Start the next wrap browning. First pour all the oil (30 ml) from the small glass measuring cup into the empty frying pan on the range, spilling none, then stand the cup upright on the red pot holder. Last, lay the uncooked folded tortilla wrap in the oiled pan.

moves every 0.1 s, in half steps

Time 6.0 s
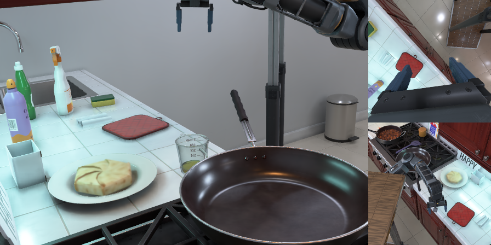C520 R512539602494599508600507493094e546498515

R502496501500500500460
R501498496500496500460
R502500488498490499460
R502502475498482499500
R502504463498474499460
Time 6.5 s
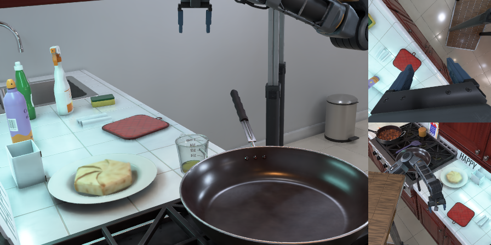C520 R512539598494600507600506503079e547498513

R500506451496468499460
R499506447497464497466
R501506443497462497500
R501506441496460499500e523500464
R501506443496460499500e512520464
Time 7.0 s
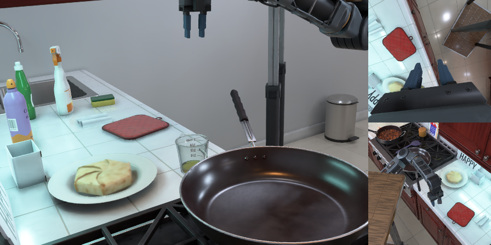C520 R511542584494600502593505535040e553496504

R501508443497462497500e510524465
R501508443495462496500e518508466
R501506443494462498500
R501506443496460499500
R501508441497460497500
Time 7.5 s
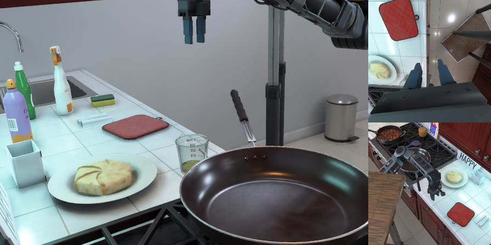C520 R511544568497600497576504565040e558498495

R501508443497462497500
R500506445497462497500
R501506443497462497500
R501506443497460497500
R503506444499460497500
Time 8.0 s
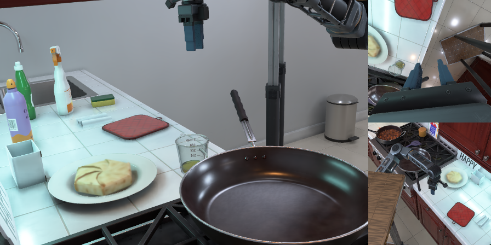C520 R510547553501600494548504587040e565497488

R502506446499462496500
R501508443499462496500
R500506445499462496500
R502506446501462496500
R502506446501460496500
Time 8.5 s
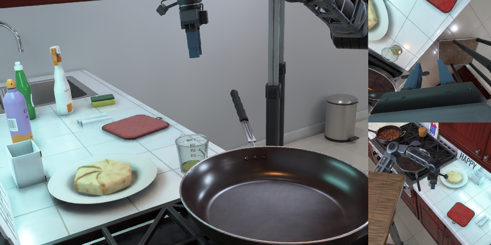C520 R510550538507600496516502599040e572497482

R502508446499460496500
R500506445499462496500
R500506445499462496500
R502506446499462496500
R502506446499462496500
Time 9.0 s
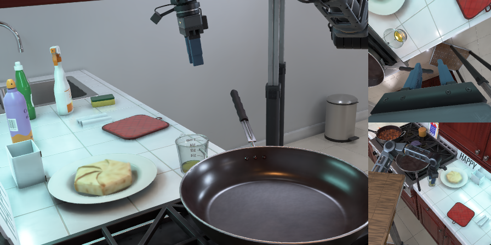C520 R510552524512599500481503598040e578497477

R500508445501460496500
R499506447501460498500
R501508448501462498500
R499506447503462499500
R499506447503462497500
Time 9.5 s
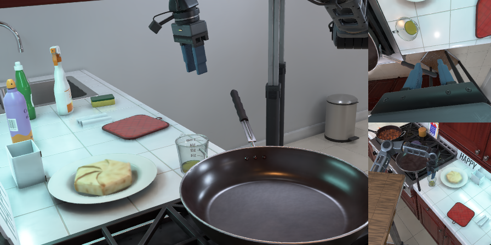C520 R509555509514599506448502585040e583498473

R500506445503462497500
R499506447503462499500
R499506447503460499500
R499506447503460499500
R497508446504462499500
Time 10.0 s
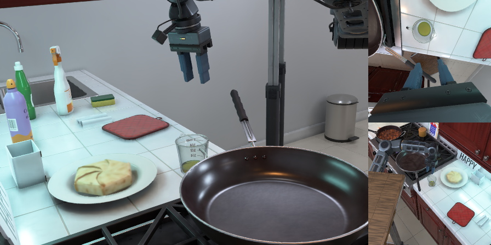C520 R508557495512598514422501562040e588500469

R499508447504462499500
R499508449503462497500
R497506448503460497500
R497506453504460499500
R498508457504462499500
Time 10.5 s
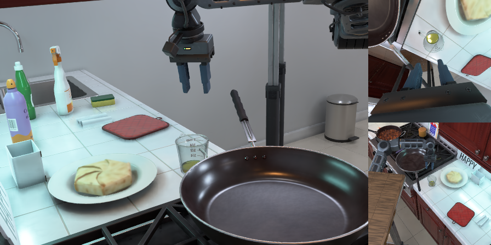C520 R507560481508597522405501531040e592503466

R497510467503462499500
R496512475502462501500
R497514484504462501500
R498516493504460501500
R496518501504460501500
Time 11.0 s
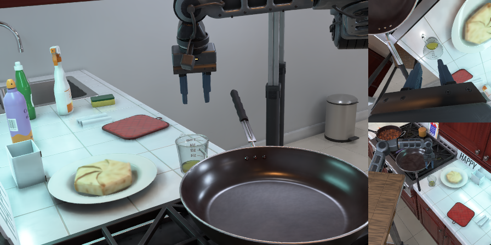C520 R506564476499596526400500496040e595504464

R497518503504462501500
R496518505504462501500
R495518507503462503500
R496516505503464503500
R497514503504468501500
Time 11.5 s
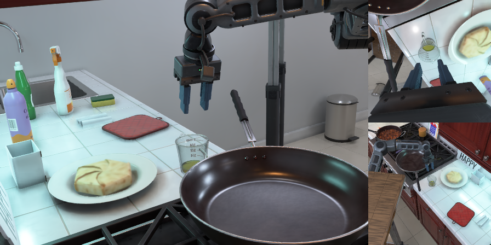C520 R504570477489595528407500463040e600505462

R496510505502476501500
R499506504502484501500
R501500503502492501500
R501498503
hold
hold
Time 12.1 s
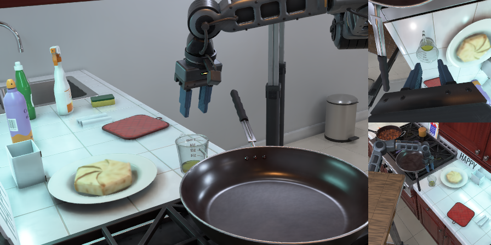C520 R504571478486595528411500454040e601504462

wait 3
R501494503
R503494503
hold
R501496503
hold
R502498501
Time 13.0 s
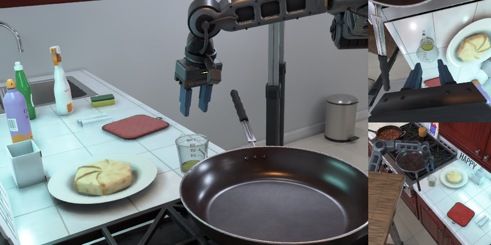C520 R504571478486595528411500454040e602504462

R506508494501498503500
R512522485505500504500e518532485
R519540475511500506500
R524552466514500507500
R528558461514500509500
